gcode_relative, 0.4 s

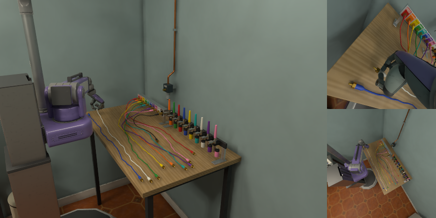R 326 417 39, -27 -2 -96, 95 -19 -26, 0, tips 18 37 104, 19 56 103, 7 32 72, -8 28 65, -17 31 57. Base. Camera -190 -1332 742, 49 79 -36, 85 -53 0

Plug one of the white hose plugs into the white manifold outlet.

G91 G1 X54.3 Y-49.1 Z70.0 A-2.3 B2.3 C-16.5 S0.0
